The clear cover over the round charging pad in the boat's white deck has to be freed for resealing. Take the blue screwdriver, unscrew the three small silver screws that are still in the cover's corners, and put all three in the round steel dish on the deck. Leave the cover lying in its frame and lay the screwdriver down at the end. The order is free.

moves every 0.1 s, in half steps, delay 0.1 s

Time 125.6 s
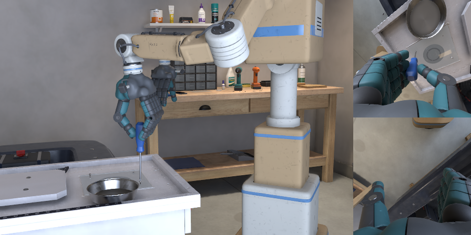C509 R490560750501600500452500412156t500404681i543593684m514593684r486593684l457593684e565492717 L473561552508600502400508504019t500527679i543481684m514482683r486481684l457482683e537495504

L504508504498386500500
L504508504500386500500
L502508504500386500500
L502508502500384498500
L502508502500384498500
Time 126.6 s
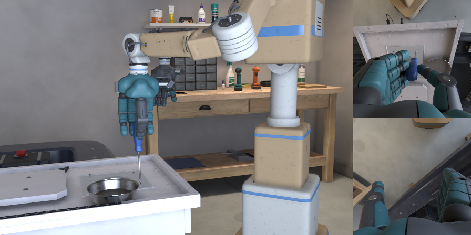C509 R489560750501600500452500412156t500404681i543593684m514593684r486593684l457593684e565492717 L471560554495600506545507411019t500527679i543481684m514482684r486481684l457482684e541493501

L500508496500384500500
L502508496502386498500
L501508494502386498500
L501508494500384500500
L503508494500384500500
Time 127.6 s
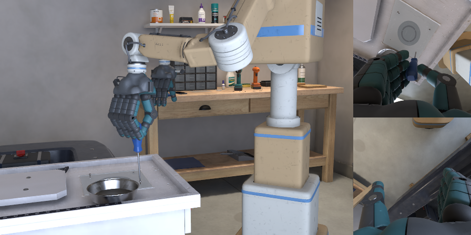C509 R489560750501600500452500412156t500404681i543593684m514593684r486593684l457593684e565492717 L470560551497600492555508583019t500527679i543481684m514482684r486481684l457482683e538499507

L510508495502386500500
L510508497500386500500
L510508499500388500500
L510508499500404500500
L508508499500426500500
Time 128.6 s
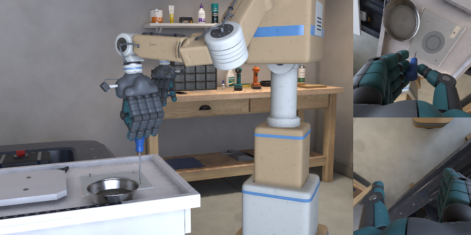C509 R489560750501600500452500412156t500404681i543593684m514593684r486593684l457593684e565492717 L472560551506600495437508577019t500527679i543481684m514482683r486481684l457482683e536497507

L500498498500546500500
L498496500500572502500
L500496502502594502500
L500498504502606502500
L498498504500608502500
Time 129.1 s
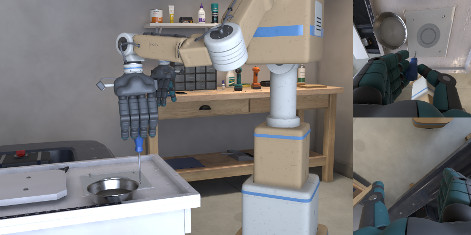C509 R489560750501600500452500412156t500404681i543593684m514593684r486593684l457593684e565493717 L471560550502600493496508600019t500527679i543482684m514482683r486481684l457482683e537498507

L499498506500608502500
L499498506502608502500
L501498506502608500500
L503498506502608500500
L505496506502608502500
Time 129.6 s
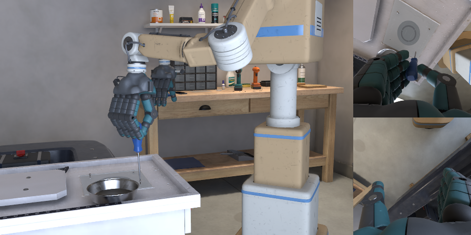C509 R489560750501600500452500412156t500404681i543593684m514593684r486593684l457593684e565493717 L470560552495600494584507554019t500527679i543482683m514482683r486481684l457482683e540497505

L505496506502608502500
L507498505500608500500
L507498505500610500500
L508496503502608500500
L508498503502608500500
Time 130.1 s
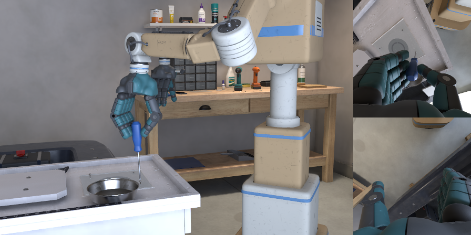C509 R489560750501600500452500412156t500404681i543593684m514593684r486593684l457593684e565493717 L470560554493600502588508454019t500527679i543482684m514482683r486481684l457482683e541493501

L508498501500608500500
L510496499500608500500
L510496499500608500500
L510498497500608500500
L508498497500608500500
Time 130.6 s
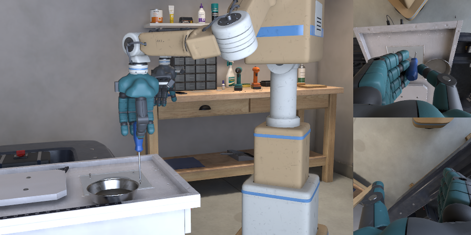C509 R489560750501600500452500412156t500404681i543593684m514593684r486593684l457593684e565493717 L472560554498600507505508400019t500527679i543482684m514482683r486481684l457482683e541491500

L508496495500608500500
L506498495500608500500
L505498493500608500500
L505496493500608500500
L503498494500610502500
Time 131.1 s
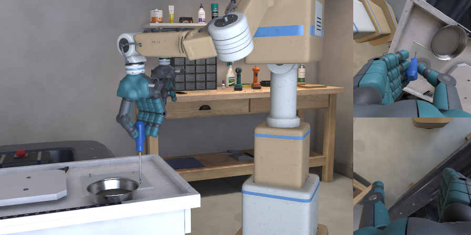C509 R489560750501600500452500412156t500404681i543593684m514593684r486593684l457593684e565493717 L473560552506600505416508446019t500527679i543482684m514482683r486481684l457482683e538493502

L501498494500610502500
L499496494500604500500
L500496496500588500500
L500498498500564502500
L502504500498514502500
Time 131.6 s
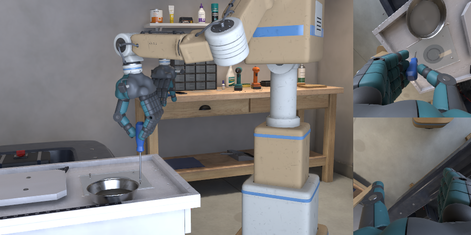C509 R489560750501600500452500412156t500404681i543593684m514593684r486593684l457593684e565493717 L473560551508600499407508535019t500527679i543482684m514482683r486481684l457482683e537495505

L506508501498464500500
L506508503500424500500
L504508504500400500500
L504508502498390500500
L504508502498386500500
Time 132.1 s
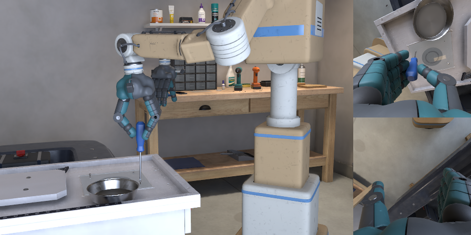C509 R489560750501600500452500412156t500404681i543593684m514593684r486593684l457593684e565492717 L473560552507600503402507484019t500527679i543481684m514482684r486481684l457482683e538494503

L504508504500386498500
L502508504500386498500
L502508502500386500500
L502508502500384500500
L500508502500384498500
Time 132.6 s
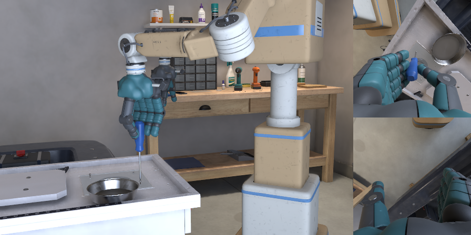C509 R489560750501600500452500412156t500404681i543593684m514593684r486593684l457593684e565492717 L473560554502600508455507411019t500527679i543481684m514481684r486481684l457482684e540492501

L498508500500386498500
L500508500500386498500
L500508498500386498500
L500508498500386498500
L500508496502384500500
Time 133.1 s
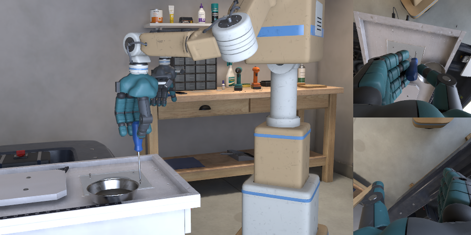C509 R489560750501600500452500412156t500404681i543593684m514593684r486593684l457593684e565492717 L471560554494600504562507422019t500527679i543481684m514481684r486481684l457482684e541493501

L499508494502384500500
L501508494500386498500
L501508494500386498500
L503508494500384500500
L505508493502384500500
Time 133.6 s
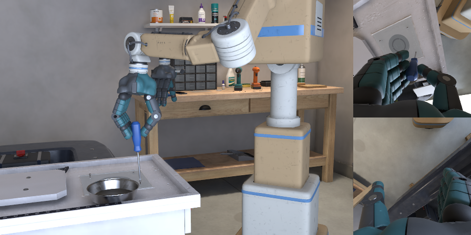C509 R489560750501600500452500412156t500404681i543593684m514593684r486593684l457593684e565492717 L469560553493600497599508515019t500527679i543481684m514481684r486481684l457482684e540497505

L505508493502386500500
L507508493500386500500
L508508495500384500500
L510508495500384500500
L510508495500386500500
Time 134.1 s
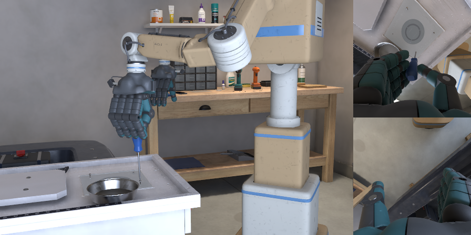C509 R489560750501600500452500412156t500404681i543593684m514593684r486593684l457593684e565492717 L470560551499600492536508593019t500527679i543481684m514482684r486481684l457482684e538499507

L510508497502386500500
L510508497500388500500
L510508499500404500500
L508508499500426502500
L506508499500458502500
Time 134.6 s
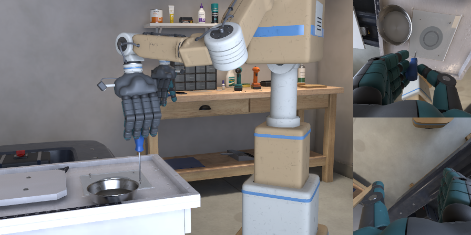C509 R489560750501600500452500412156t500404681i543593684m514593684r486593684l457593684e565492717 L472560551506600494446508584019t500527679i543481684m514482683r486481684l457482683e536497507

L506508499500482500500
hold
hold
L502502498500518502500
L500498498500546502500
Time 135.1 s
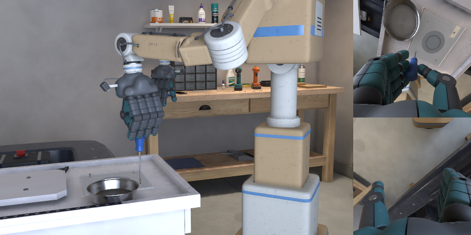C509 R489560750501600500452500412156t500404681i543593684m514593684r486593684l457593684e565492717 L472560551506600495439508579019t500527679i543481684m514482684r486481684l457482684e536497507

L500496500500574502500
L498496502500594502500
L498498502500604502500
L498498504502608502500
L499496506502608500500
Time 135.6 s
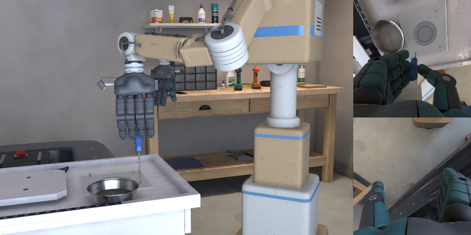C509 R489560750501600500452500412156t500404681i543593684m514593684r486593684l457593684e565493717 L470560551500600492517508598019t500527679i543482684m514482683r486481684l457482683e538498507

L499498506500608502500
L501498506500608502500
L503496506502608500500
L505498506502610500500
L505498506502610502500
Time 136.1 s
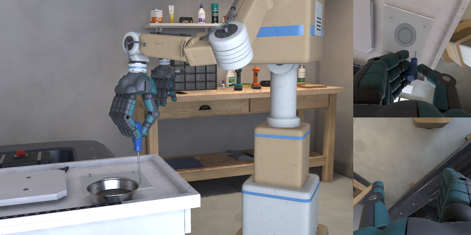C509 R489560750501600500452500412156t500404681i543593684m514593684r486593684l457593684e565493717 L470560552494600496593507535019t500527679i543482684m514482683r486481684l457482683e540496504

L507496505502608502500
L507496505502608500500
L508498505500608500500
L508498503500608500500
L510496501500608500500
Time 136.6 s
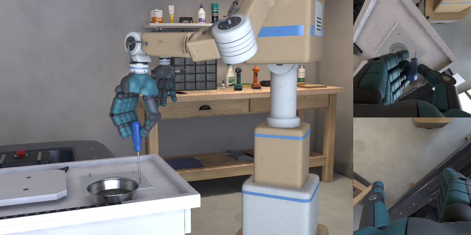C509 R489560750501600500452500412156t500404681i543593684m514593684r486593684l457593684e565493717 L471560554493600503583508445019t500527679i543482684m514482683r486481684l457482683e541493501

L510496499500608500500
L510498497500608500500
L508496497502608500500
L508496497500608500500
L508498495500608500500
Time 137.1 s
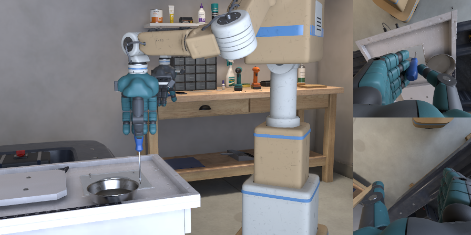C509 R489560750501600500452500412156t500404681i543593684m514593684r486593684l457593684e565493717 L473560554500600508484508402019t500527679i543482684m514482683r486481684l457482683e540491500

L508498495500608500500
L505496493500610502500
L503496494500608502500
L503498494500608500500
L502498496500608500500
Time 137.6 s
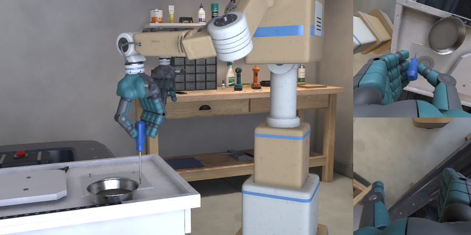C509 R489560750501600500452500412156t500404681i543593684m514593684r486593684l457593684e565493717 L473560552507600505407508464019t500527679i543482684m514482683r486481684l457482683e538493503

L500496496500606502500
L500498496498590502500
L502498498498564500500
L502502500500514500500
L504508502500464500500
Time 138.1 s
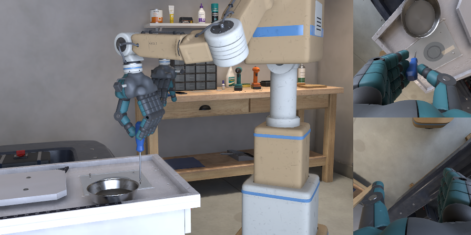C509 R489560750501600500452500412156t500404681i543593684m514593684r486593684l457593684e565493717 L473560551508600498409508541019t500527679i543482684m514482683r486481684l457482683e536496505

L506508501498424500500
L506508501498398500500
L504508502500388500500
L504508502500386500500
L504508504498386500500
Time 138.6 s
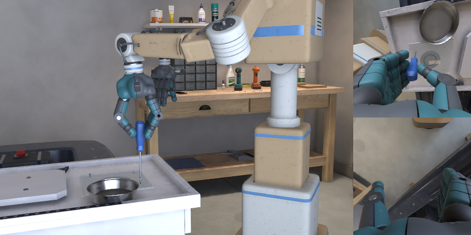C509 R489560750501600500452500412156t500404681i543593684m514593684r486593684l457593684e565492717 L473560552507600504407508464019t500527679i543481684m514482684r486481684l457482684e538493502

L502508504498386500500
L502508504500384498500
L502508502500386498500
L500508500500386500500
L500508500500384500500
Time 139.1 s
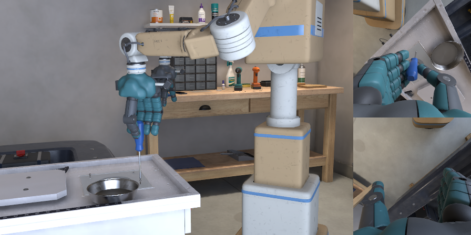C509 R489560750501600500452500412156t500404681i543593684m514593684r486593684l457593684e565492717 L472560554499600507484507402019t500527679i543481684m514481684r486481684l457482684e540491500

L500508498500384498500
L498508498502386498500
L498508498502386498500
L500508496500384498500
L502508496500386500500
